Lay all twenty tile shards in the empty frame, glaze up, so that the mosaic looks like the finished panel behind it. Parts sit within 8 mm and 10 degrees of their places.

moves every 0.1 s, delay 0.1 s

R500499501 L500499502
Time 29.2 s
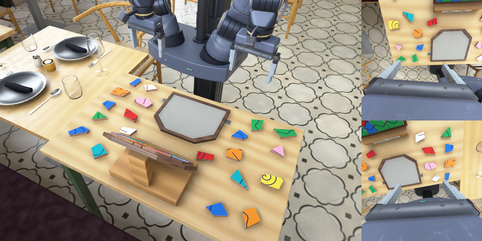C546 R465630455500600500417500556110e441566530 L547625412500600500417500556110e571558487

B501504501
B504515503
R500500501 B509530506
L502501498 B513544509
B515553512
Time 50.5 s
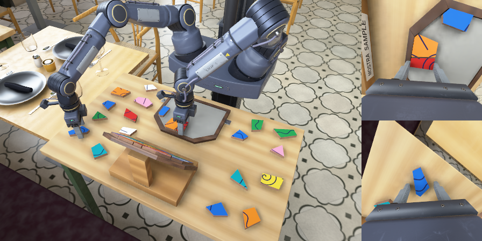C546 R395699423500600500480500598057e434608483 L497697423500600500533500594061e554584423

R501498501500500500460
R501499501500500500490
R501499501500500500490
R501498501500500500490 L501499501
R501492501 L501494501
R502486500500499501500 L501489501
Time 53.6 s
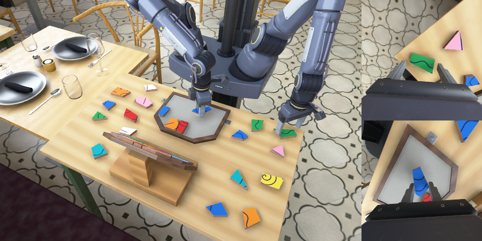C546 R515688436500600500528501404037e460587475 L597694416500600500407500464083e602563446

R539506506500469499500e519517480
R529506505500477499500
R520505504499484500500
R512504503499490500500 L500499501
R506501502
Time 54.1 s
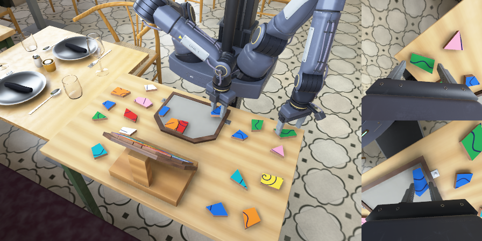C546 R531691438500600501566500425037e470593466 L597694416500600500407500464083e602563446

R502500501500499499500
hold
R499499501500500500500
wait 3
R499500501 L499499501
R498500502
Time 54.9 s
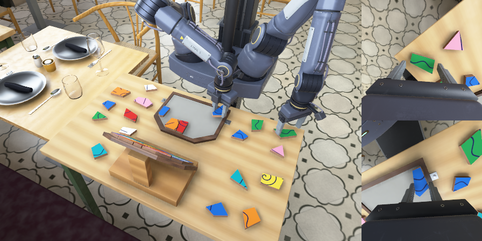C546 R533692438500600500569500428037e471594465 L597694416500600500407500464083e602563446

L499499502
hold
hold
hold
R500503501500499500500 L499502501
R500506502500498500500 L499506501
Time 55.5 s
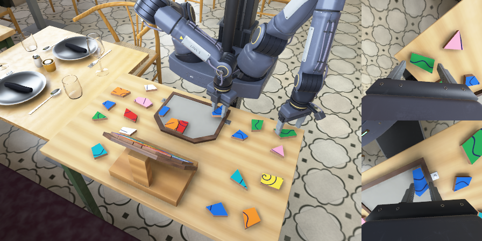C546 R533692438500600500569500428037e471594465 L597694416500600500407500464083e602563446

R500509502 L500509501
R499509501 L500509501
R500508501 L500507501
R500505501 L500504501
L500502501
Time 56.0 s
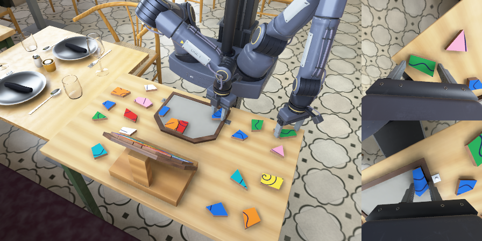C546 R533697438500600501570500429037e472596463 L597698416500600500407500464083e601565441

hold
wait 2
R500500501500500500523 L499499502500500500460
L499499502500500500460
L500499501500500500460
hold
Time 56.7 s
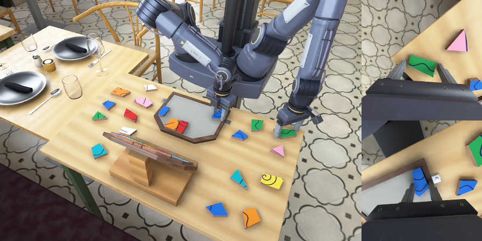C546 R533697438500600500570500429037e472596463 L597699416500600500407500464083e601566440

R499499501 L500499501500500500460
L499499501500500500490
R499496501 L499495501500500500490
R500491501 L500489501500500500490
R498485502500501500500 L499482502500501499500
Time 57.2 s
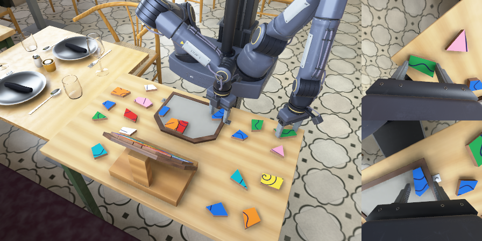C546 R533697438500600501570500429060e472596463 L597698416500600500407500464070e601565441

R494481503500503500500 L496477503500504499500
R481482504500507500500 L488478506500511500500
R464487506500514500500 L478484511500522501500
R448492509500521500500e464486527 L468490516500532500500
R436497511500526500500e459486534 L461495519500539500500
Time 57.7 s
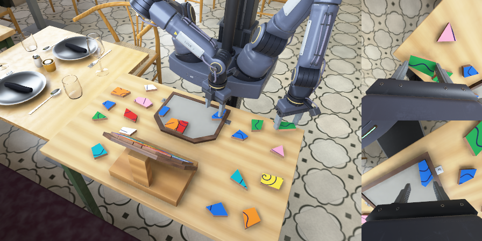C546 R525689439500600501562500422060e465590470 L593689418500600500402500479070e602560451

R432499512500528500500e461486538 L458499520500542500500
R431499512500528500500e465487540 L458500520500543500500
R429499513500529501500e468488542 L457499521500544501500
R429500513500529501500 L457499521500544501500
R430500512500529500500 L457499521500543501500e486504486
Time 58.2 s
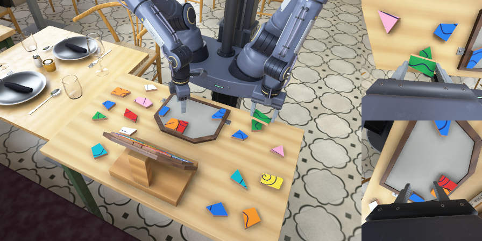C546 R490688445501600500517500402060e446583490 L571688428501600500414501552070e598559451

R431500511500528500500 L458500520500543500500e483505484
R431499511500528501500 L458500520500543500500
R431499512500528501500 L458499520500543501500
R432500512500528500500 L459499520501543501500
R432502512500528500500 L458500521501544500500
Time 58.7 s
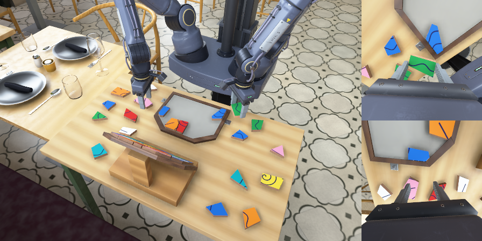C546 R454688452500600500466500406060e437579510 L549688439500600499477501597070e588561443

R438505510500525501500 L458500520500543500500
R445509509500522501500 L458499520500543501500
R457511508500518501500 L457499520500544501500
R469510506500513500500 L458500520500543501500
R480507504500509500500 L458500520500543500500
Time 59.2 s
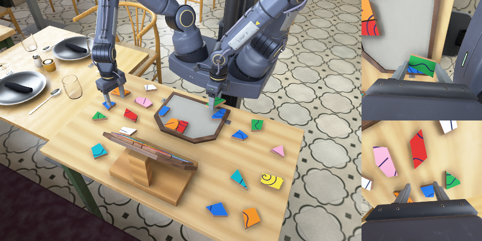C546 R423692457500600500430500429060e431583517 L527688450500600500553500585070e571566436

R490503502 L459499520500543500500
R497501501500502501500 L459500520500543501500
L460501519501543501500
R501499500 L463503518500539501500
L468505516500534501500
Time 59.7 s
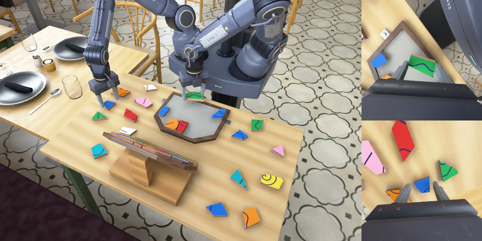C546 R417694459500600500424500435060e430585517 L507688459500600500596500529070e553576431

L474506513500528501500
L482506508500519500500
L489504506500512500500
L495502504500507500500
L499500501500503501500
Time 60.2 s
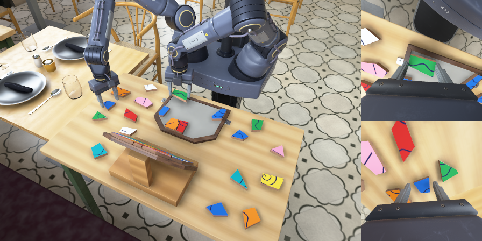C546 R417694459500600500424500435060e430585517 L493691466500600500598500479070e541584430

hold
hold
hold
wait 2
R502499500 L502500500
hold
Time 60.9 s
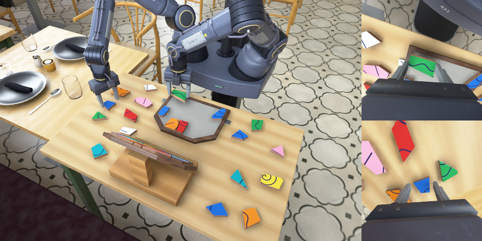C546 R417694459500600500424500435060e430585517 L492692466500600500597500475070e541584430

R502499500
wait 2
R501502500 L502502500
R502506500 L502506500
R501508500 L502509500e495508496
R501508500e494508498 L501510500
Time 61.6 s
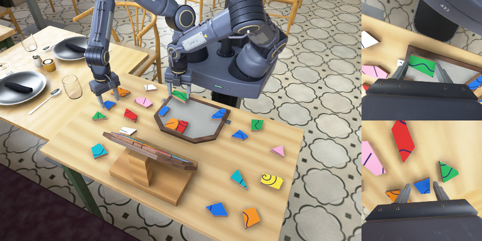C546 R418695458500600500424500435060e430585516 L492693466500600500597500475070e541585429

R501507500e495507499 L501508500
R501505501 L501505500
R501502501
hold
R501499500 L501500501
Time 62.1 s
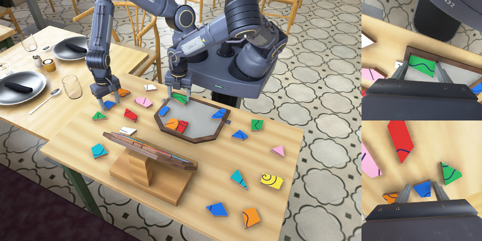C546 R418699458500600500424500435060e428588516 L492697466500600500597500475070e539587428

hold
hold
hold
R501499501500499500460 L501500500500500500510
R501499501500499500460 L501500500500500500507
R501499500500500500460
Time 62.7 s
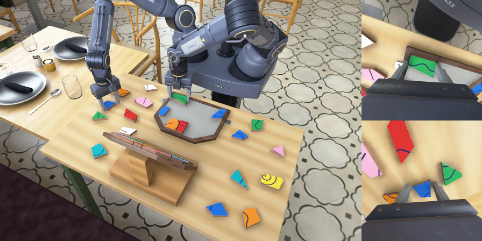C546 R418699458500600500424500435060e428588516 L492697466500600500597500475070e539587429

hold
hold
R501499501500500500460
R501499501500500500490
R501499501500500500490
R501495500500500501490 L501496501
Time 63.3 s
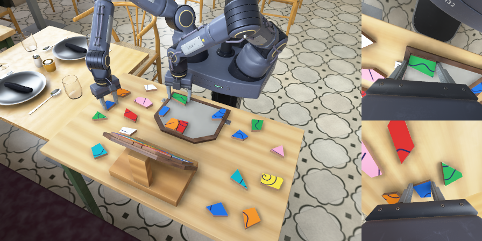C546 R418699458500600500424500435046e428588516 L492697466500600500597500475077e539588429

R501489500 L501491501
R504482500500501500500 L503486499500499500500
R508477500500503500500 L506482497500496500500
R517478498500509500500 L513482491500488500500
R532483497500517500500 L523486483500477500500
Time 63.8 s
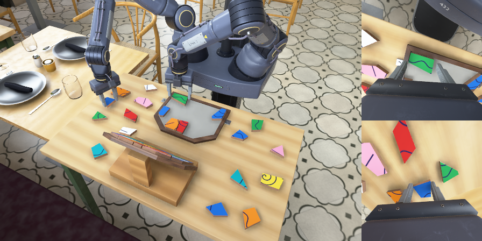C546 R418694458500600500423500436046e430584518 L493693466500600500597500476077e542584429

R545491496500524500500 L533493475500468500500
R555495494500529500500 L540497470500460500500
R559498494500532500500 L543499468500457500500
R561499494500534500500 L544499466500455500500
R562500495500535500500 L545499465500454500500
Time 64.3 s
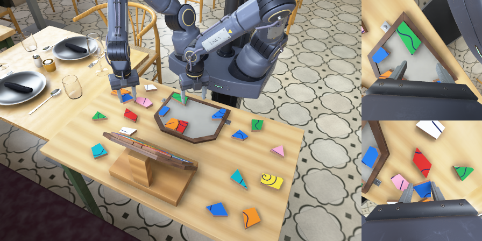C546 R442688455500600500403500475046e440575512 L510688452500600500593500536077e560574429

R562499495500535500500 L546500466500454499500
R560500494500534500500e526493475 L545500467500456499500
R558501494500533499500 L544499467500456500500
R555503495500531499500 L545499466499454500500
R548505496500527500500 L544500467499455499500
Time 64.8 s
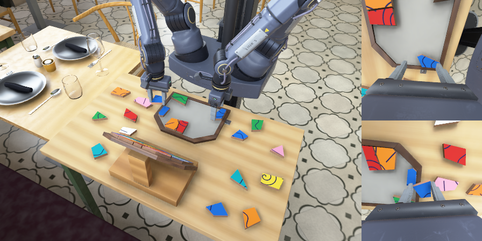C546 R473689451500600500406500535046e455570499 L532688434500600501537500593077e580567433

R538506497500522500500 L543500467500456499500
R528506498500516500500 L544499466500455500500
R518504499499510500500 L544499466500455500500
R509502500499506500500 L544499466500455499500
R504501500 L544500466500455499500
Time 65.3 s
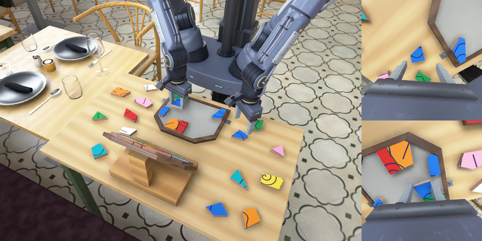C546 R491691449499600500424499565046e468570489 L555688416499600500458499591077e593565438

L543502468499456499500
L540505470499460499500
L533508475500466500500e507509490
L526510480500472500500e506510488
L520510485499479499500
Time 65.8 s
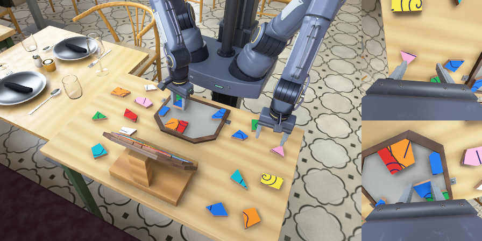C546 R492692449499600500426500567046e469570488 L576691399500600500407500537077e598567437

L513507491499487499500
L507504496500493500500
hold
hold
L499499501
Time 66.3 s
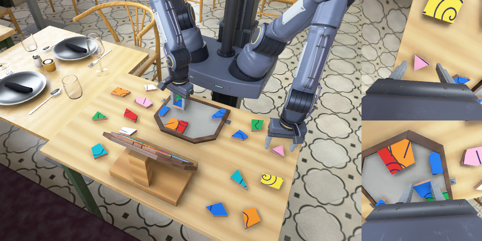C546 R492692449499600500425500567046e469570488 L583694394500600500401500515077e599570433

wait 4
R498499502 L499499502
L498499502
hold
hold
hold
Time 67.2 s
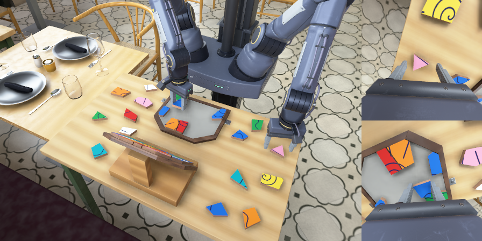C546 R492692449499600500425500567046e468570489 L582694394500600500401500515077e599570433

R500503501 L500502501499500500481
R500507501 L500505501
R500509501 L500508502
R500509501 L500509501
R500507501 L500507501
R499505501 L500505501
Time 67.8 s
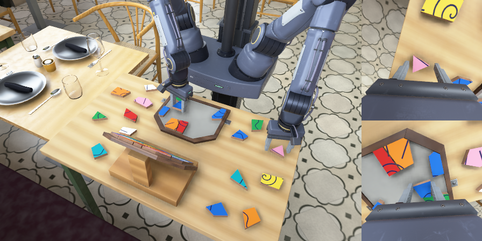C546 R492695449499600500425500567046e469571486 L582697394500600500401500515066e598571431

R499503501
hold
L500499501
hold
R500499501500499500512 L500499501500500500460
L500499501500500500460
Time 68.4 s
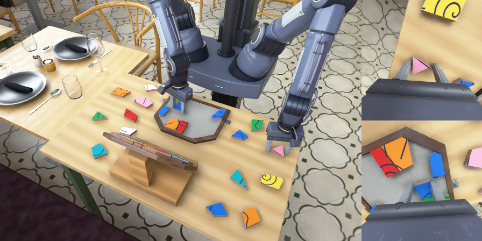C546 R492697449499600500425500567046e469572485 L582699394500600500401500515058e598572430

L500499501500500500460
hold
hold
L499499501500500500460
L499498501500500500490
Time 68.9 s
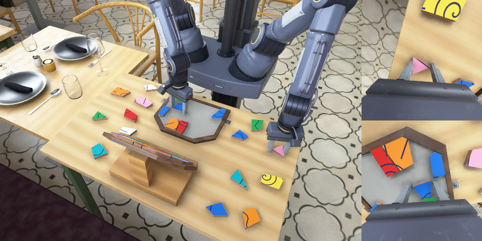C546 R492697449499600500425500566058e469572485 L582699394500600500401500515045e598572430

R500495502 L500493501500500500490
R499489502 L500486501500500500490
R497483501500498499500 L496479503500502500500
R492480500500493499500 L489476505500507500500
R480484499500484500500 L476480510500518500500
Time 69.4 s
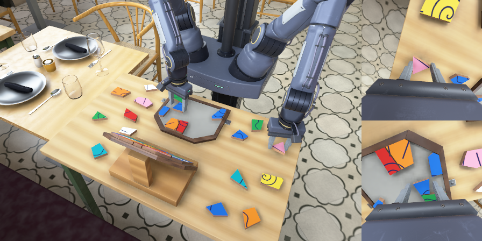C546 R491692449500600500423500564058e468570488 L581693395500600500402500517045e599569433

R468490498500474500500 L462487516500528500500
R457496497500465500500 L448494521500537500500
R451499497500459500500 L440497524500542500500
R450499497500457500500 L439499525500544500500
R449499496500456500500 L437499526500546500500
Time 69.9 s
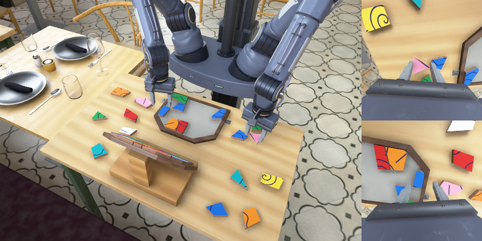C546 R471688448500600500401500513058e454572497 L557688404500600500429500570045e593566436

R450500496500457500500e468517516 L438500525500545501500
R449500496500456500500e469518516 L438500525500545501500
R448500497500455500500e472518516 L437499526500546501500
R448499496499455500500e475518514 L437499526500546500500
R449500496499456500500e476520513 L437500525500546500500
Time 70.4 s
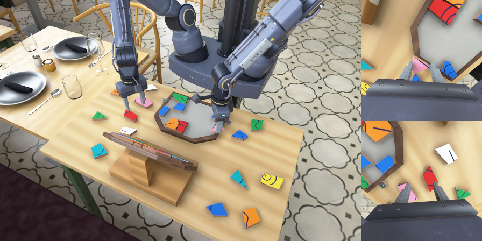C546 R447688446501600500415501447058e438580506 L528688416500600500494500600045e578571429

R450500496500457501500e478521510 L439500524500544501500
R452501497500457501500 L440500524500544501500
R454503497500459500500 L443501523500542501500
R459507497499464500500 L449504521500537500500
R465510497499469500500 L457506518500531501500
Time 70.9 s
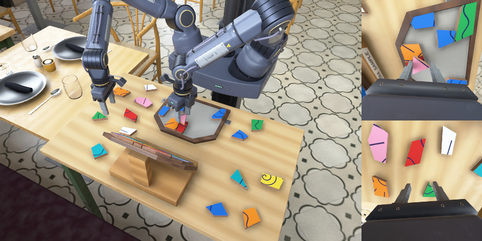C546 R421689445501600501477501403058e427591512 L496689429500600500569500572045e557581424

R474510498500476501500 L468506513500524501500
R483508498500483501500 L479505509500517501500e483517496
R490505499500490501500 L488503505500510500500
R496502500500496500500 L495501503500505500500
hold
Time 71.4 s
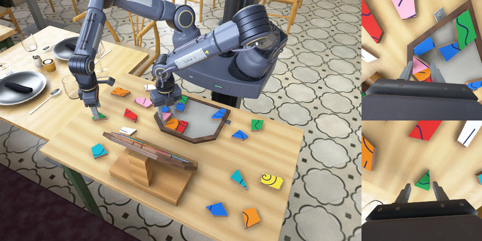C546 R407694444500600501517501401058e422600512 L480692436500600500592500539045e544590422

R501499500
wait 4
R502498500 L502500499
R503498500 L503500499
hold
hold
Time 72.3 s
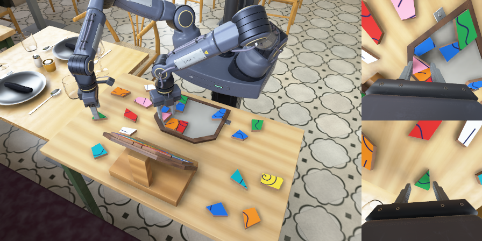C546 R407694443501600501517501401058e422600512 L480692436500600500592500538045e544590422

R501499500 L501499500
hold
R501500500 L501500500
R501503500 L501504500
R501506500 L501507500
R501507501 L501509500
R501506501 L501509500
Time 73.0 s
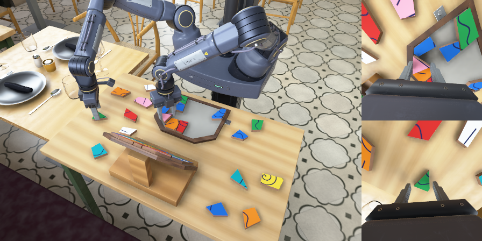C546 R408695443501600501517501401058e422601511 L480694436500600500592500538045e544591422

R501505501 L501506500
R501503500 L501503501
L501501501
hold
hold
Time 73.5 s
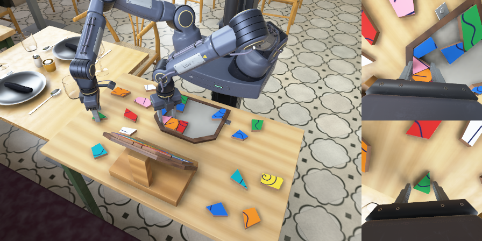C546 R408698443501600501517501401058e421602510 L480697435500600500592500538045e542593422

R501499501499499500460 L501499500500500501510
R501499501499499500460 L501499500500500501505
R501499500500500501460
hold
hold
